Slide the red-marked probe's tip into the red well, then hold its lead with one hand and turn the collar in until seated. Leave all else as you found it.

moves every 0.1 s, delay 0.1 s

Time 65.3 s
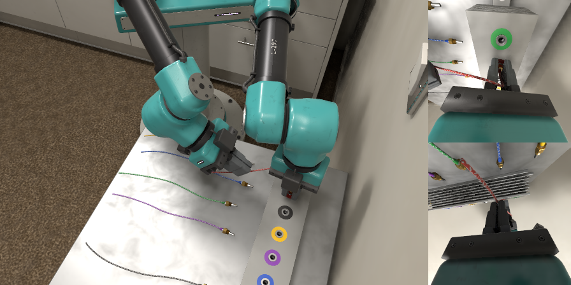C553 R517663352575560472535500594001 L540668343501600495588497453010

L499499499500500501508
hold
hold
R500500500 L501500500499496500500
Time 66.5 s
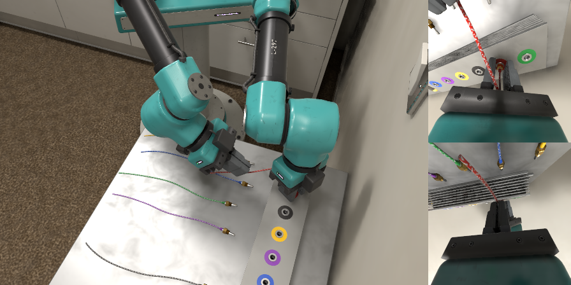C553 R517663352575560472535500594001 L540668343500600495576503565018

L500500500500448503500
L500500500500448502500
L500500500500448502500
L499500500499448503500
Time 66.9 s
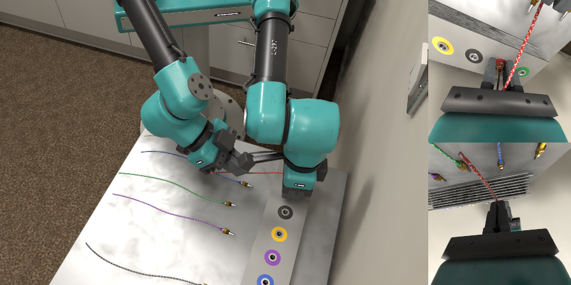C553 R517663352575560472535500594001 L540668343500600495508505600018

L500500500499448503500
L500500500500448503500
L500501500500448503500
L500500500500452502500
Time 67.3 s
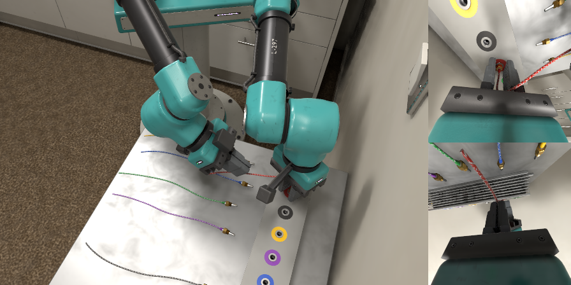C553 R517663352575560472535500594001 L540668343500600495435504576018

L501499500500470501500
L500500500500489501500
hold
L500500500500500500482
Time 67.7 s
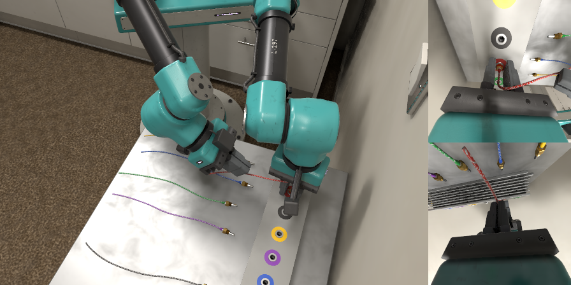C553 R517663352575560472535500594001 L540668343500600495412503547018

hold
hold
hold
L500500500500504500500
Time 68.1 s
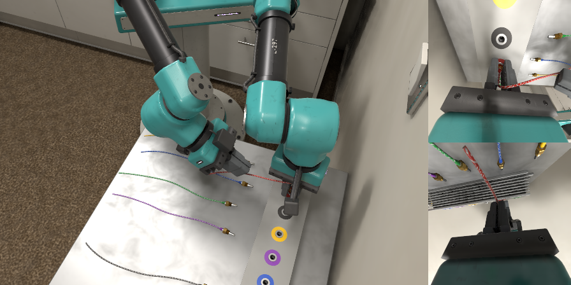C553 R517663352575560472535500594001 L540668343500600495412503547010

L500500500500522499500
L500500500500541498500
L500500500500550497500
L500500500500552497500
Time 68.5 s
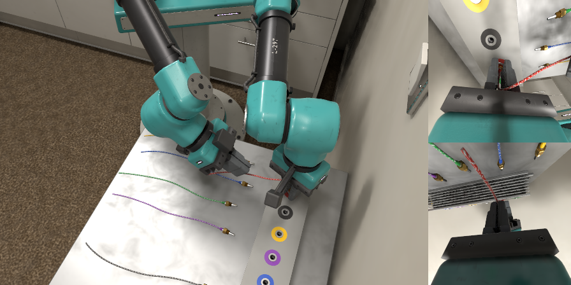C553 R517663352575560472535500594001 L540668343500600495432504573010

L500500500500552497500
L500500500500552497500
L500500499500552497500
L500500499500552497500
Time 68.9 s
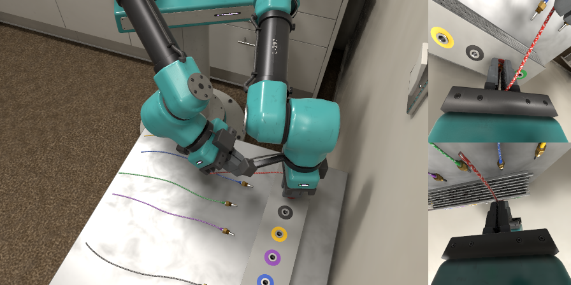C553 R517663352575560472535500594001 L540668343500600495513505599010

L500500499499551497500
L500500499499552497500
L500500499500552497500
L500500499500552497500
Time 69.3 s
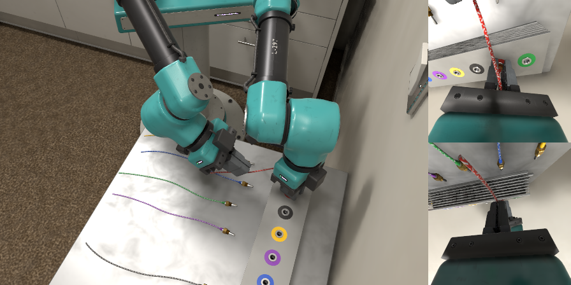C553 R517663352575560472535500594001 L540668343500600495579503561010

L500500499499552497500
L500499499499552497500
L500499499500552497500
L500499499500549497510
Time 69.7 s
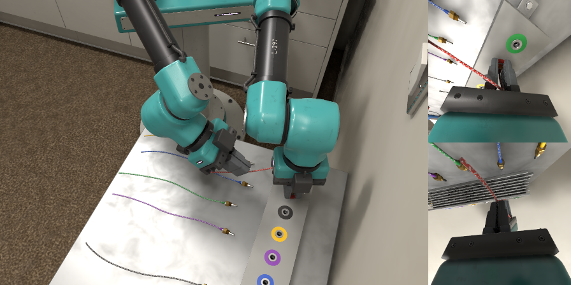C553 R517663352575560472535500594001 L540668343500600495599499488010

L499499499500530499508
L499499499499511500500
hold
L501499500500497500500
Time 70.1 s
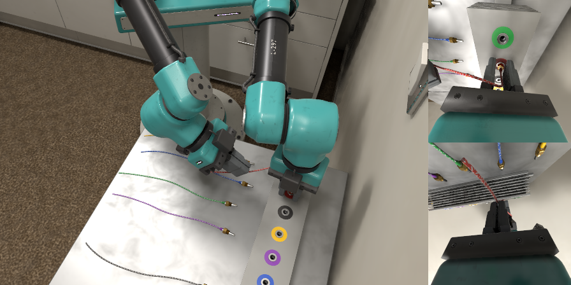C553 R517663352575560472535500594001 L540668343500600494588497452018

L501500500500478501500
L501500500500458502500
L500500500500450503500
L499501500500449503500
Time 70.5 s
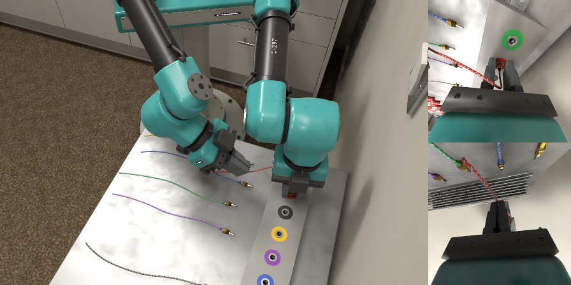C553 R517663352575560472535500594001 L540668343500600495600499492018

L500500500500448503500
L500500500500448503500
L500500500500448503500
L500500500500447503500
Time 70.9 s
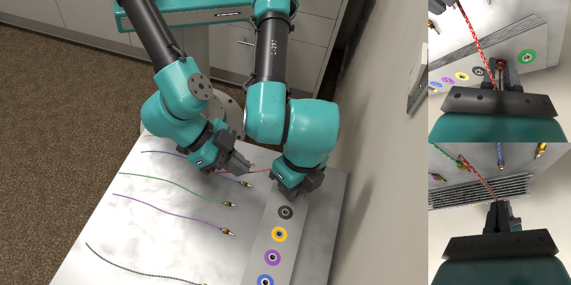C553 R517663352575560472535500594001 L540668343500600495576503565018

L500500500500448503500
L500500500500448502500
L500500500500448502500
L500500500499449503500
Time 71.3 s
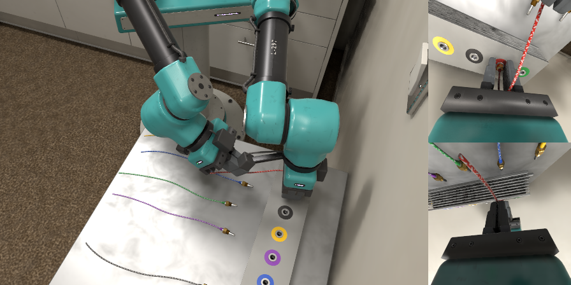C553 R517663352575560472535500594001 L540668343500600495517505598018

L500500500499448503500
L500500500500448503500
L500501500500447503500
L500500500500451502500
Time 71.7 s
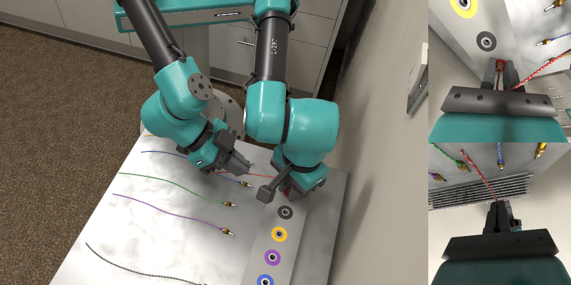C553 R517663352575560472535500594001 L540668343500600495435504576018

L500499500500470501500
L500500500500489501500
hold
L500500500500500500482
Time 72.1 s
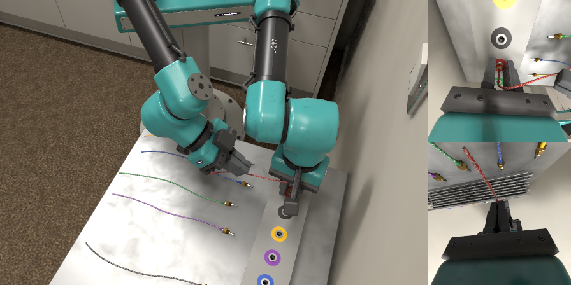C553 R517663352575560472535500594001 L540668343500600495412503547018

hold
hold
hold
L500500500500504500500
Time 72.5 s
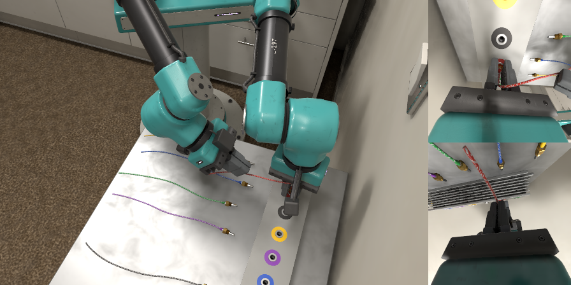C553 R517663352575560472535500594001 L540668343501600495412503547010

L500500500500523499500
L500500500501542498500
L500500500501551497500
L500500500500553497500
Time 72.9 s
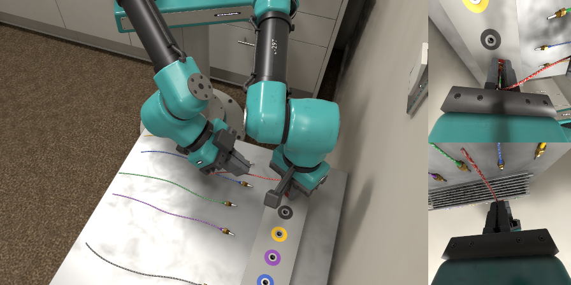C553 R517663352575560472535500594001 L540668343500600495439504579010

L500500500500554497500
L500500500500553497500
L500500500500553497500
L500500499500553497500
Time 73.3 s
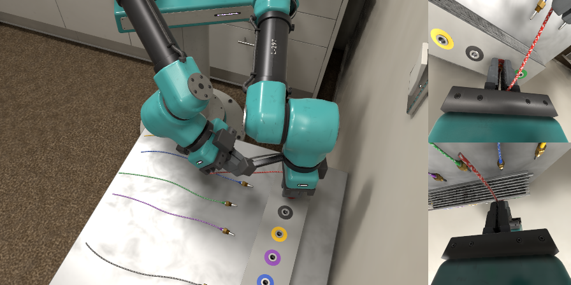C553 R517663352575560472535500594001 L540668343500600495515505599010

L500500499500554497500
L500500499499549498500
L500500499499531499500
hold
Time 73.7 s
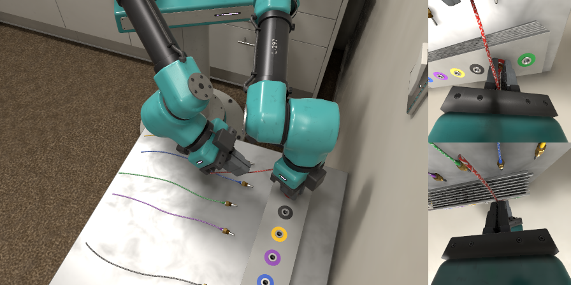C553 R517663352575560472535500594001 L540668343500600495574503567010

R500500500
hold
L500500499500503499500
L500500499500517499500
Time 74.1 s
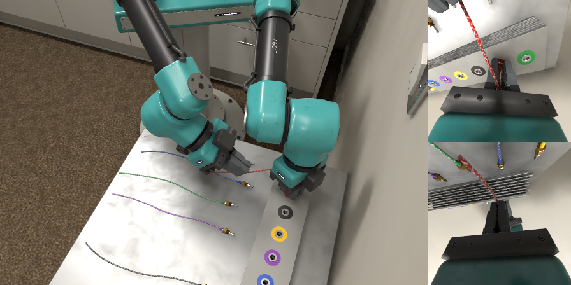C553 R517663352575560472535500594001 L540668343500600495580503559010

L500500499499530499500
L500500499499523499500
hold
hold
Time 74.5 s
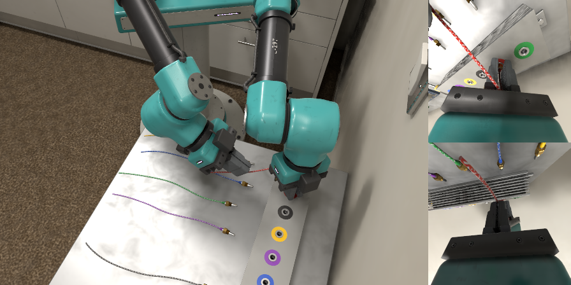C553 R517663352575560472535500594001 L540668343500600495595501532010

hold
L499500500500518499500
L499500500500533498500
L500500499500524499500
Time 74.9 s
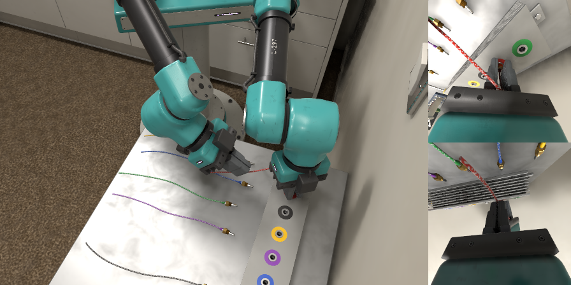C553 R517663352575560472535500594001 L540668343501600495599500515011

L499500499500509500500
hold
hold
R500500500500500500517 L500500500500500500510
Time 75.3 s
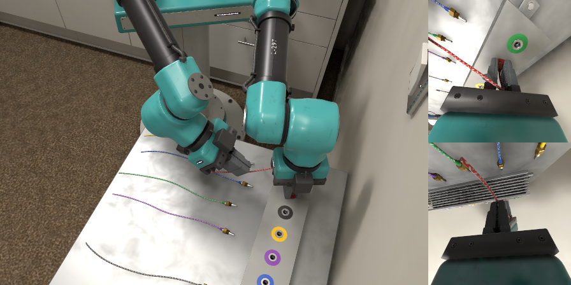C553 R517663352575560472535500594001 L540668343501600495600500501011

hold
hold
hold
R500500500500500500529 L500499500
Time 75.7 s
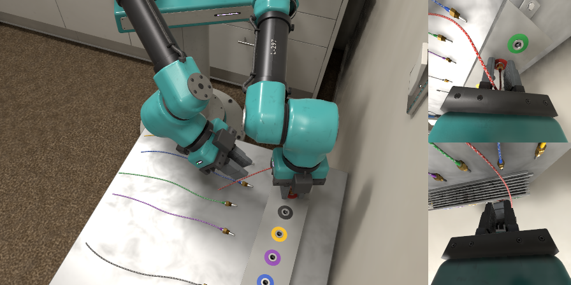C553 R517663352575560472535500594018 L540668343501600495600499501021

R499499500 L500498500
R497498501500500501500 L500496500500500500535
R493495503501500503500 L500489501
R489491504502500504500 L500482502499500500500
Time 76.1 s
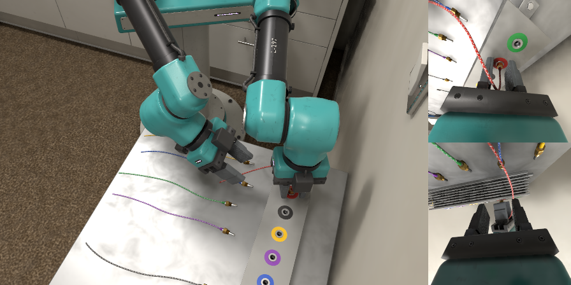C553 R516662353574561472535500594047 L540667343501600495600499501030

R485488506502500504500 L500476503497500501500
R482486507502500505500 L501473505496500502500
R481484507502500506500 L502471507493500502500
R482484506502500506500 L502472509491500503500
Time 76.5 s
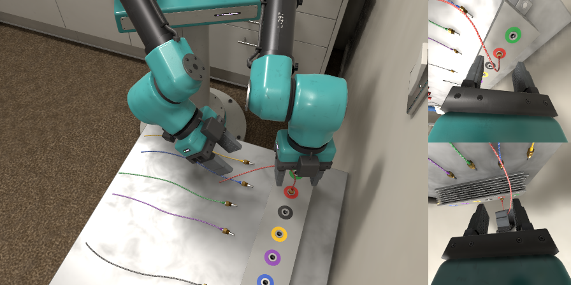C553 R509657355570567474535500594047 L540656345499599490600501501056

R483483506502500506500 L503473512490500503500
R483483506502500506500 L504475516489500503500
R483483506502500506500 L505478518489500503500
R483483507502500506500 L506480520489500503500
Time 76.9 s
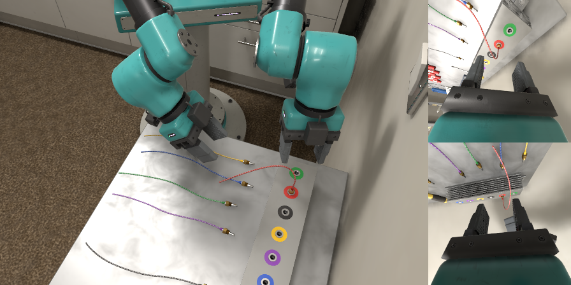C553 R501650358564573476535500594047 L542645351495597475600505500056

R486484505502500505500 L506485519490500503500
R488487504502500505500 L505489516491500503500
R492493502 L503494510494500502500
R496496501 L502497506497500501500
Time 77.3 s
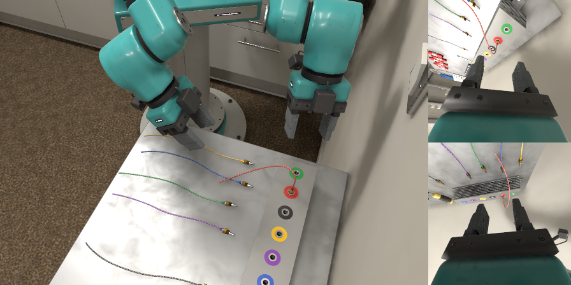C553 R495643360558578478535500594047 L544639358491592461600510499056

L501499502
hold
hold
hold
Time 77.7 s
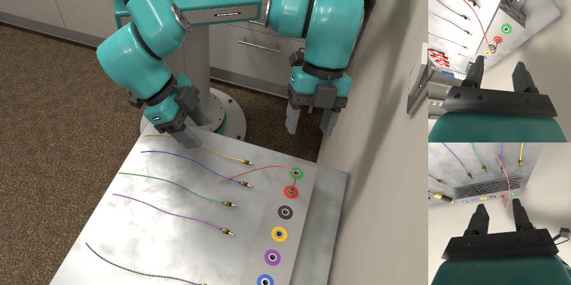C553 R495643360558579478535500594047 L544639359490591459599510499056

hold
hold
hold
hold
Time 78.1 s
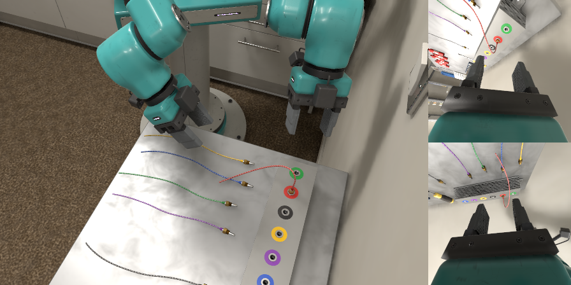C553 R495643360558578478535500594047 L544639359490591460599510499056

hold
hold
hold
hold
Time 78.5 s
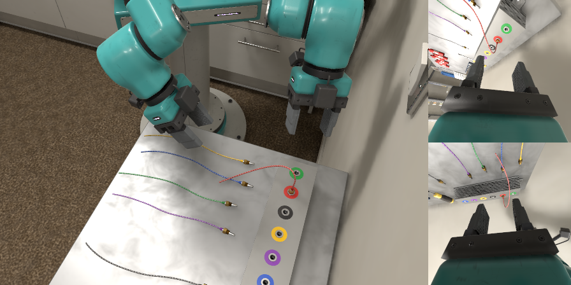C553 R495643360558578478535500594047 L544639359490591460599510499056

done
